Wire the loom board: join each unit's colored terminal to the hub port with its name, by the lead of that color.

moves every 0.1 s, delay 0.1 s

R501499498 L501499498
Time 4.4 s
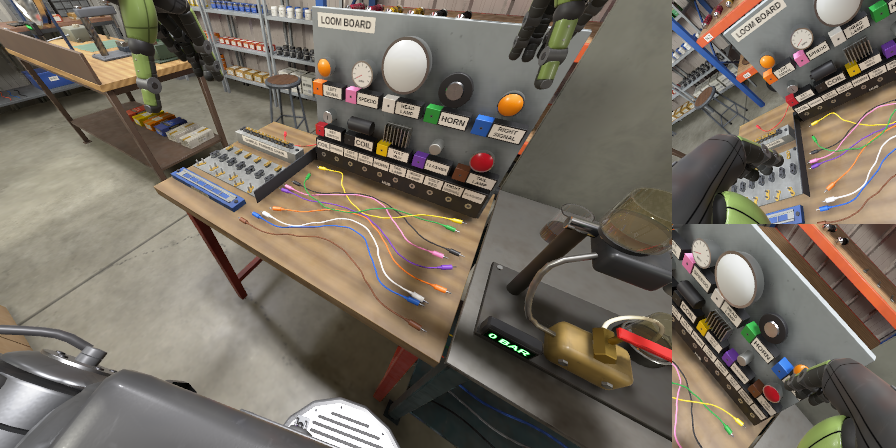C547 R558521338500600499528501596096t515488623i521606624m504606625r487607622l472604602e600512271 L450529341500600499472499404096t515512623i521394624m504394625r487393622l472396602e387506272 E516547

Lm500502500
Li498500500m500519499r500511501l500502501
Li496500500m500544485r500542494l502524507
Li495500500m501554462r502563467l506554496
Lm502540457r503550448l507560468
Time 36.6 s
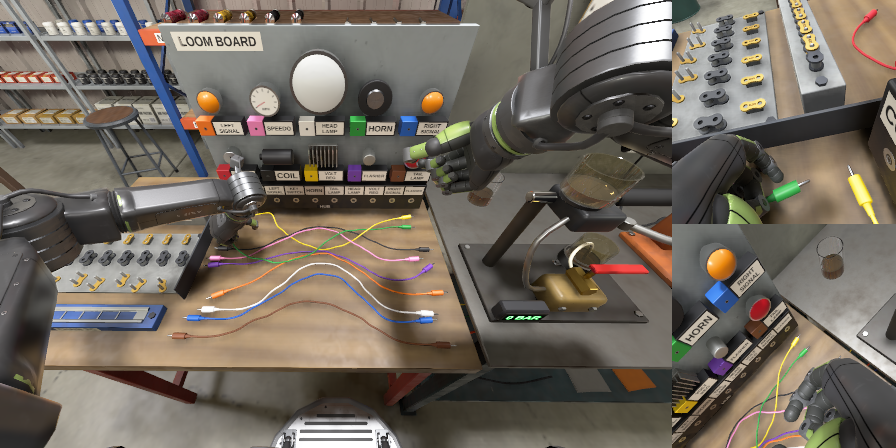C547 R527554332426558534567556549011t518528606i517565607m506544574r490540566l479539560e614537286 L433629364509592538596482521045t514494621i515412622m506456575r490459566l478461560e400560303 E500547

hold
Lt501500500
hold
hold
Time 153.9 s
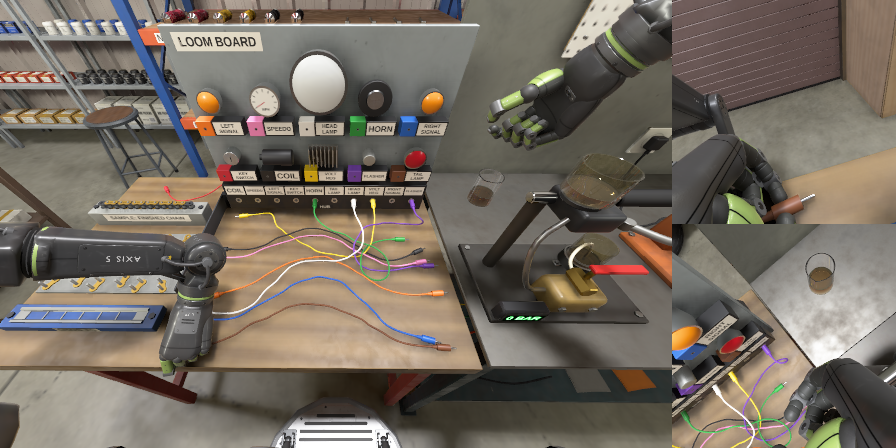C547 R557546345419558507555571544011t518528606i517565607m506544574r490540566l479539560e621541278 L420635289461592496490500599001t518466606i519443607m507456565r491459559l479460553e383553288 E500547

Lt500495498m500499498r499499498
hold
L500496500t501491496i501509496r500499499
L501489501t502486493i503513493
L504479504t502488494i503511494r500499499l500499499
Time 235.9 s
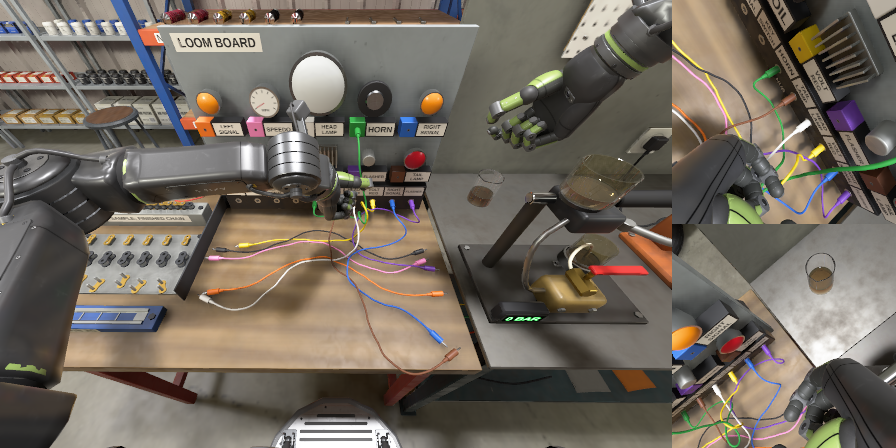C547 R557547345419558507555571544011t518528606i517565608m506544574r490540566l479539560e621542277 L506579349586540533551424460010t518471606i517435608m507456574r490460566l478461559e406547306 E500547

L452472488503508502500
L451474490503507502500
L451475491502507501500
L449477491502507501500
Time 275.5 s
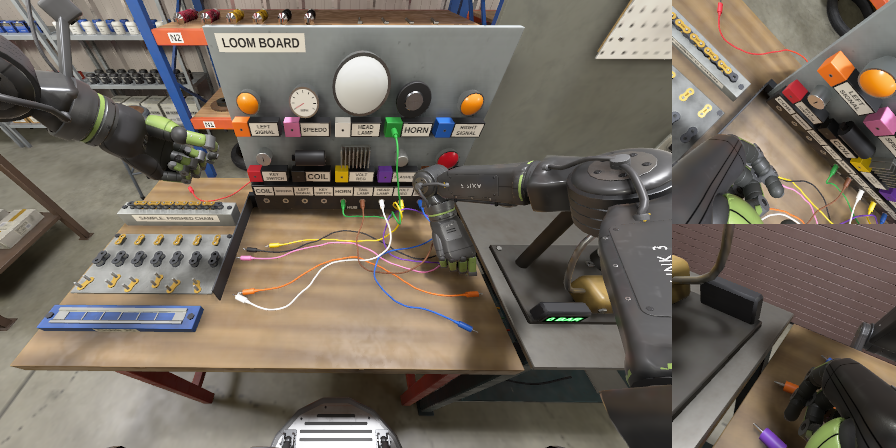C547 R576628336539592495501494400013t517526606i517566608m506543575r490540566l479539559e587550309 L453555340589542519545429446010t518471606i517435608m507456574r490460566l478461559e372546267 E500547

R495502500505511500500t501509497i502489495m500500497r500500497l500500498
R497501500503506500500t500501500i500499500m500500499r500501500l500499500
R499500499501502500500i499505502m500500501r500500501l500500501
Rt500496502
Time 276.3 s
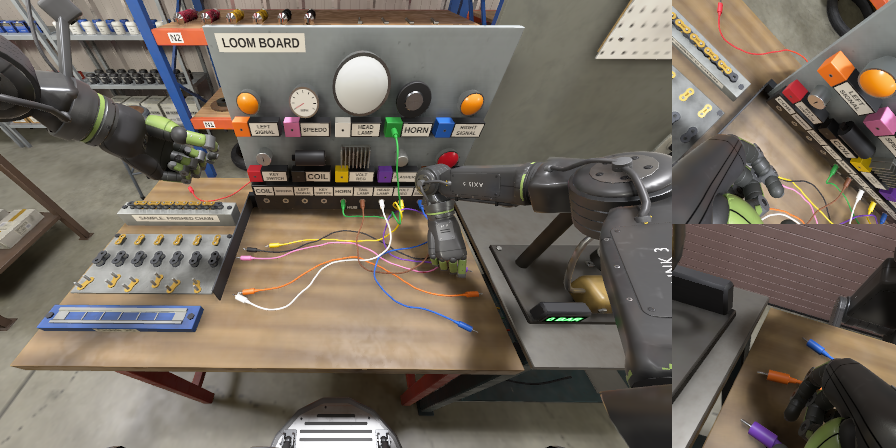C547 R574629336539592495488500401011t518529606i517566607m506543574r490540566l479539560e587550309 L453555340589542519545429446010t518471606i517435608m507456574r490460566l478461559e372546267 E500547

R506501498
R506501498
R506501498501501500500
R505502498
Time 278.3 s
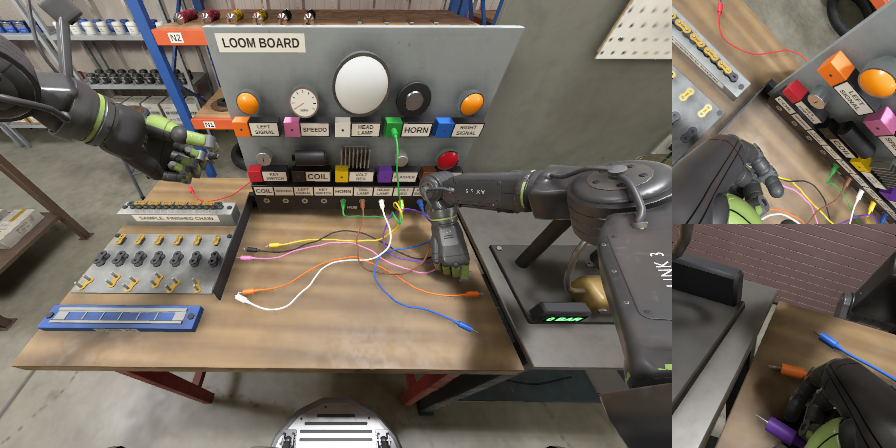C547 R577633336539592495487500401010t517529606i517565608m506543574r490540566l479539560e588553309 L453555340589542519545429446010t518471606i517435608m507456574r490460566l478461559e372546267 E500547

hold
Ri501495500
Ri501495500
Rt500502500i501495500
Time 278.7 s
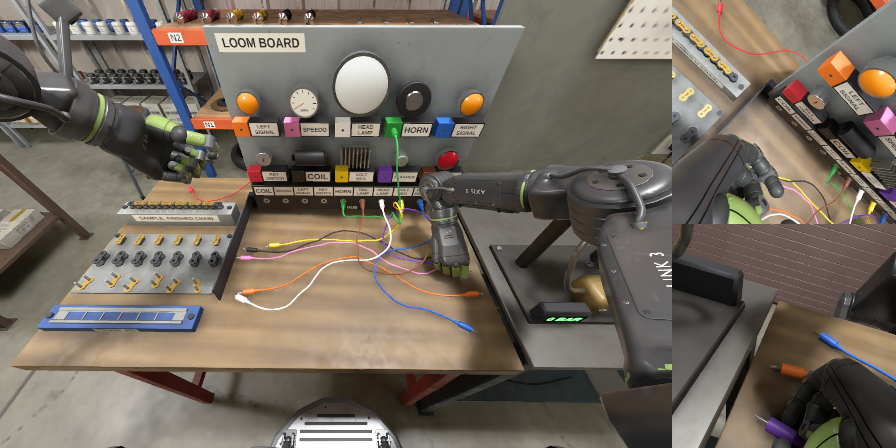C547 R577633336539592495487500401003t517533606i519559608m506543574r490540566l479539560e588553308 L453555340589542519545429446010t518471606i517435608m507456574r490460566l478461559e372546267 E500547

Rt500502500i500498500
Rt500500499i500499499
R501500499t500502498i500497498m500500498r500501498l500500498
Rt501503498i501496498m500500497r500500497l501500497
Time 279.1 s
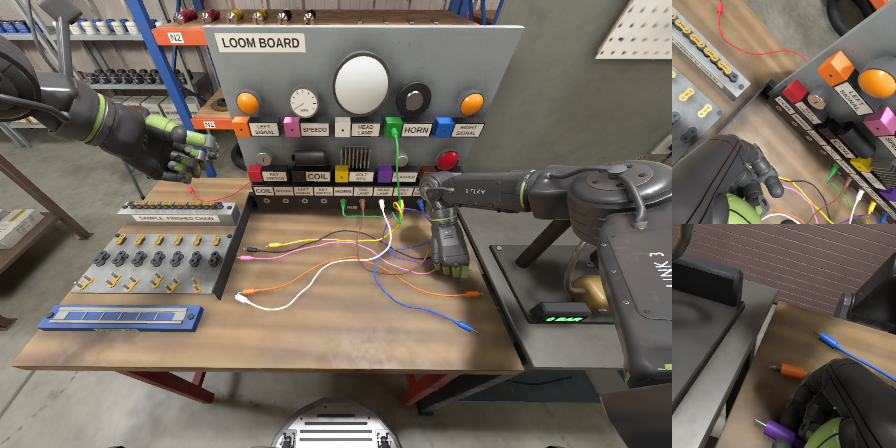C547 R577633336539592495487500401002t517533606i519557608m506543574r490540566l479539559e588553309 L453555340589542519545429446010t518471606i517435608m507456574r490460566l478461559e372546267 E500547

Rt501504498i501495498m500500497r500500497
R500500499m500500497r500500497l501501497
Rt500503499m500500497r500500497
Rt500502500i500497499m500500497r500500497l500500498
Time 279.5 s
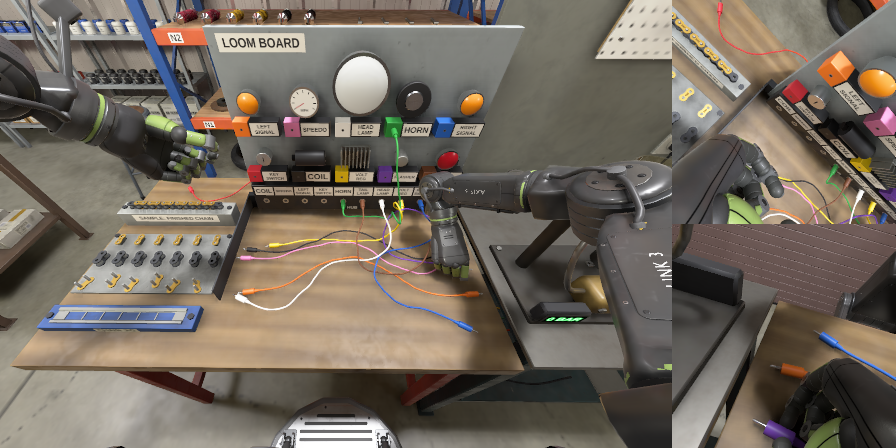C547 R577634336539592495487500401001t518534606i519557608m506543569r490540562l479540555e588553309 L453555340589542519545429446010t518471606i517435608m507456574r490460566l478461559e372546267 E500547

R501500499m500500497r500501497l500500498
Rt500502499m500501498
Rt500503498i501496498m500501498l500501499
Rt500504498r499501499l500501499
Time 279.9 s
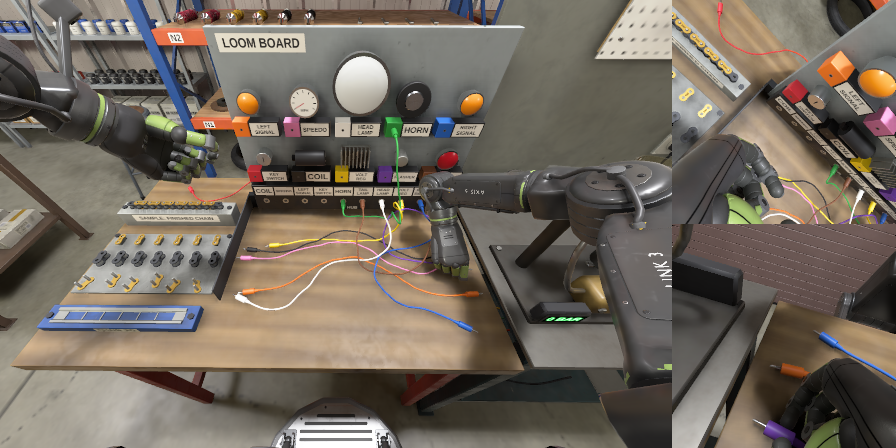C547 R577634336539592495487500401001t518534606i519557608m506544566r490541559l479540553e588553309 L453555340589542519545429446010t518471606i517435608m507456574r490460566l478461559e372546267 E500547

Ri501495497m500501498r499501498l500501499
Rt500505498i501494497m500501498l500501498
Rm500500498r500501498
hold
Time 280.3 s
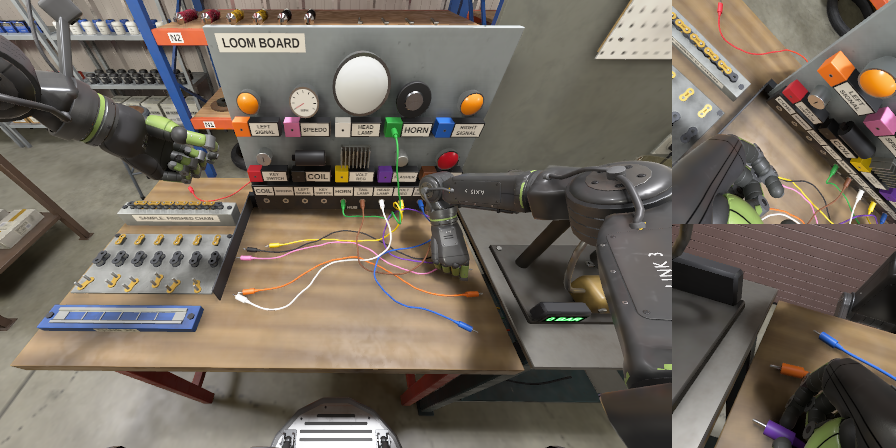C547 R577634336539592495487500401002t518534606i519557608m506545564r490542557l478542552e588553309 L453555340589542519545429446010t518471606i517435608m507456574r490460566l478461559e372546267 E500547

R501495498m500500499r500501499
R500488497
R499485495500503500500t500504498i500496498
R498487493500508500500t500502499i500497499
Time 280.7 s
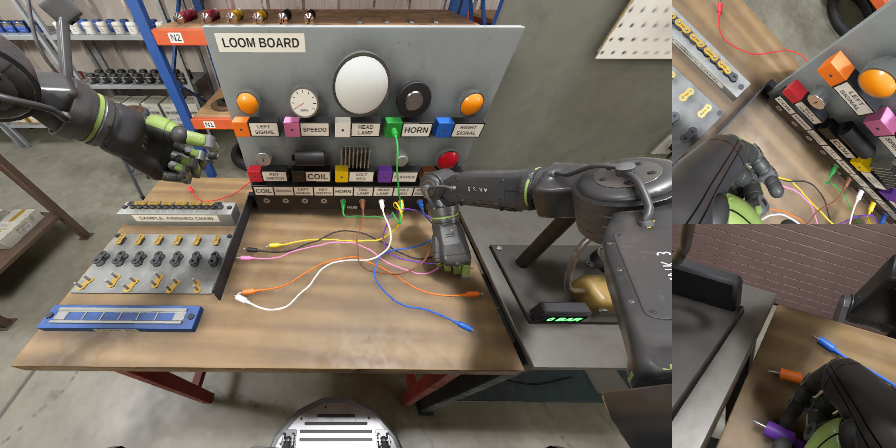C547 R576629335539592494484500401002t517534606i518557608m506545563r490543556l478542551e590551308 L453555340589542519545429446010t518471606i517435608m507456574r490460566l478461559e372546267 E500547

R499495492500510500500m500499502r500500501l501499501
R499502493500509500500m500499503r500499502l501499502
R499508494500507500500r500499502
R500509496500504500500
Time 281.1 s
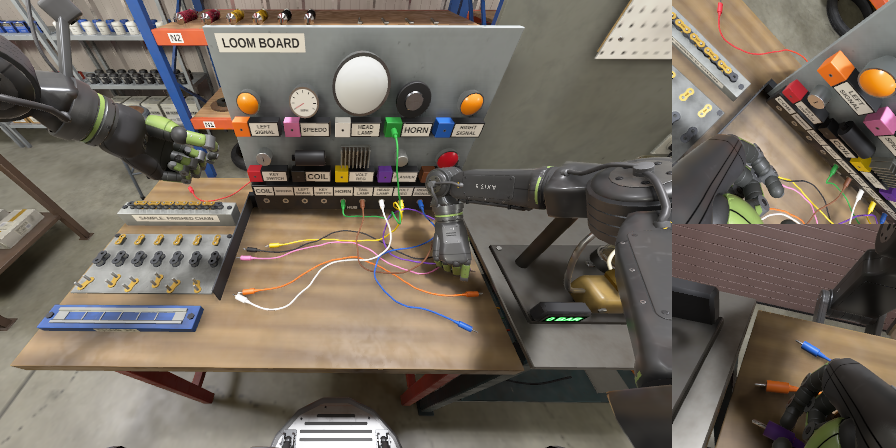C547 R576630332538592489473500404001t517534606i518557608m506544566r490542558l479541553e592551307 L453555340589542519545429446010t518471606i517435608m507456574r490460566l478461559e371546267 E500547

R500506498500502501500
R500502499
hold
hold
hold
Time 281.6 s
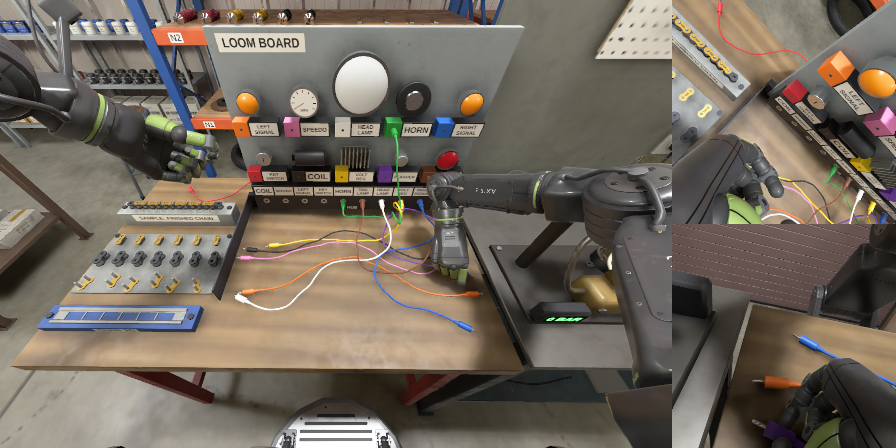C547 R575632332537592489471500404001t517534606i518557608m506544566r490542558l479541553e592553307 L453555340589542519545429446010t518471606i517435608m507456574r490460566l478461559e371546267 E500547

R501501499
R501503499
R500504499
R500505499
R501499499i501496498m500500501r500500501l500500501
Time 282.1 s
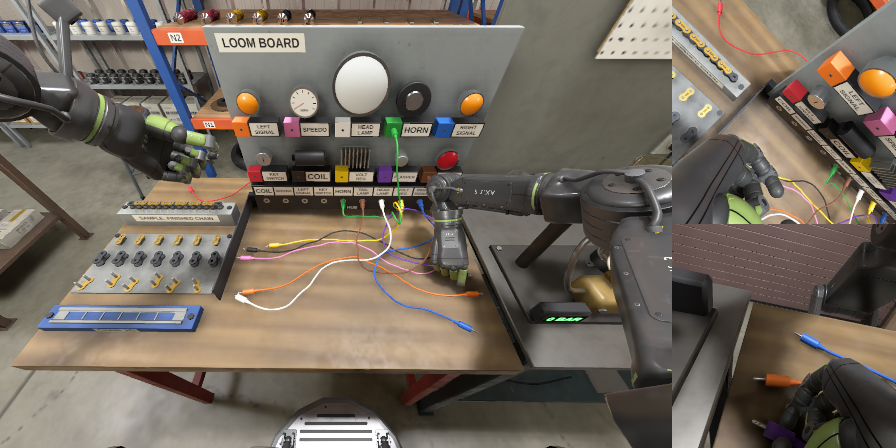C547 R575634332537592489471500404001t518534606i518557608m506544566r490542558l479541553e592553307 L453555340589542519545429446010t518471606i517435608m507456574r490460566l478461559e371546267 E500547

hold
hold
Rm500500499r500500499l500500499
R500499499
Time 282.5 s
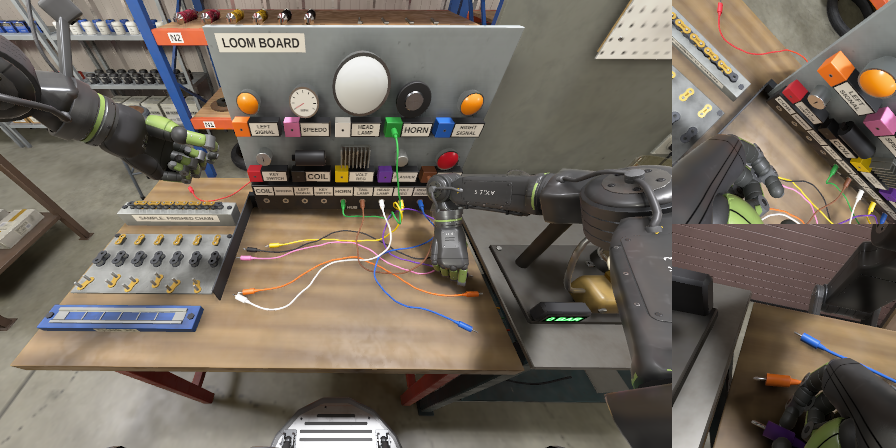C547 R576633332537592489471500404001t517534606i519557608m506544566r490542559l478541553e592553307 L453555340589542519545429446010t518471606i517435608m507456574r490460566l478461559e372546267 E500547

hold
Ri500497498
Rt500501499i500499499
Rt500499500i500501500
Rt500497501i500503500
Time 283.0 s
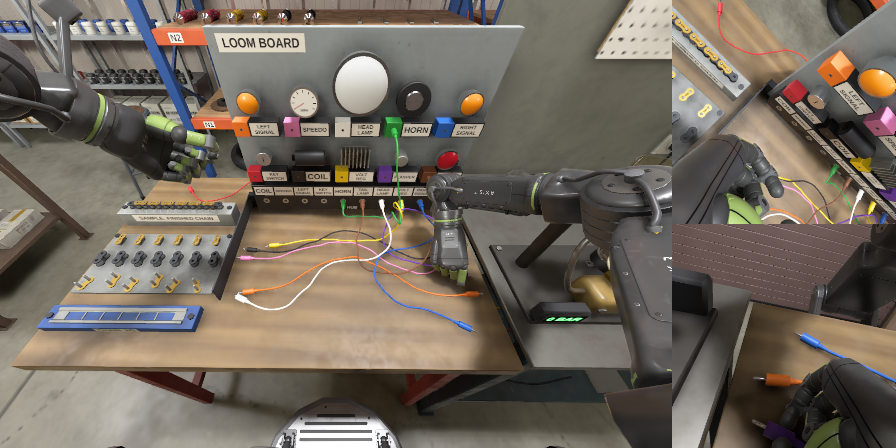C547 R576633332537592489471500404001t517534606i518557608m507544566r490542558l478541553e592553307 L453555340589542519545429446010t518471606i517435608m507456574r490460566l478461559e371546267 E500547

Rt500495501i500504500
Rt500496500
Rt500500499i499503500m500500503r500500502l500500502
Rm500500506r500499504l500500503
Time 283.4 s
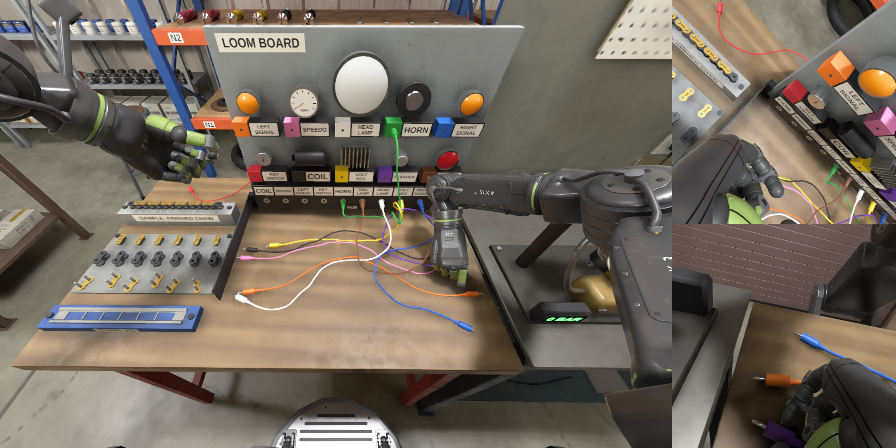C547 R575633332537592489471500404008t517529607i518561608m506544566r490542558l478541553e592553307 L453555340589542519545429446010t518471606i517435608m507456574r490460566l478461559e371546267 E500547

Rt500501500m500500506r500499504l500500503
Rm500500505r500499505l500500503
R500500499m500500502r500499503
Rm500500502r500500502
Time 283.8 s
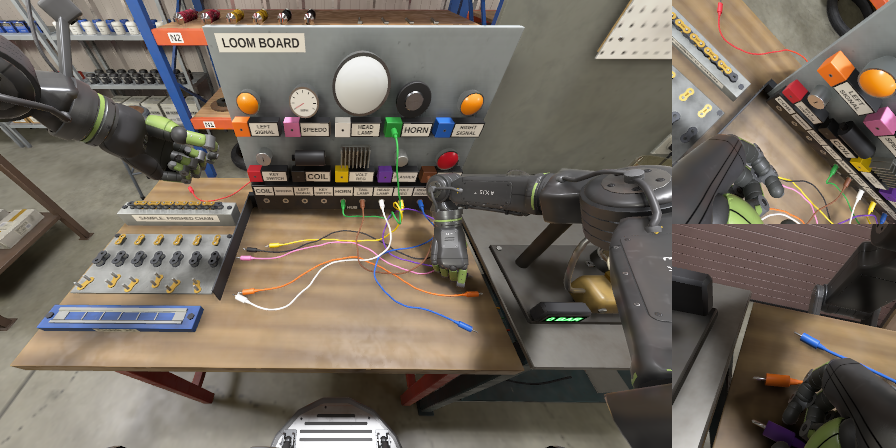C547 R575633332537592489471500404007t517531606i518563608m507544573r490540564l478541557e592553307 L453555340589542519545429446010t518471606i517435608m507456574r490460566l478461559e371546267 E500547

Rr500500501l501499502
Rr500500501
hold
Rt500504500i500496500
Rt500505500i501495500
